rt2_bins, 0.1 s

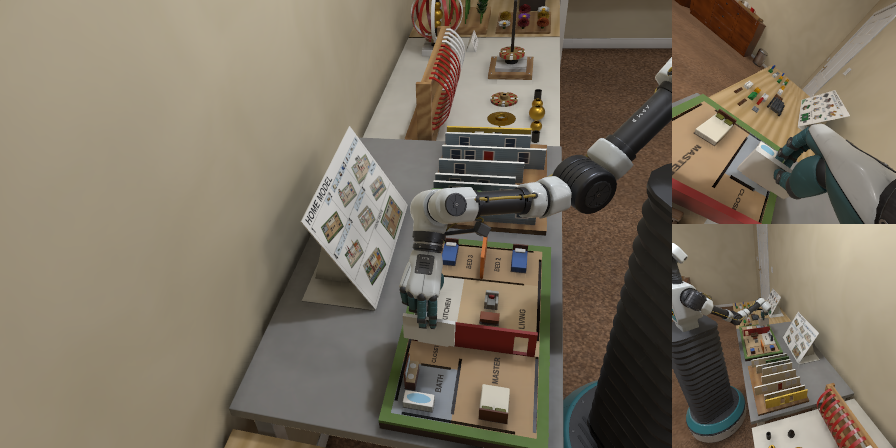R 636 -55 165, 9 14 -99, 50 85 16, 3, tips 16 40 123, 24 58 126, 6 58 125, -10 42 57, -22 42 51. Base. Camera 909 710 1078, -11 -77 -62, -96 24 -12

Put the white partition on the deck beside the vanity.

0 128 129 119 128 128 128 255 128 128 128 128 128 128 128 128 128 128 128 128 128 128 128 128 128 128
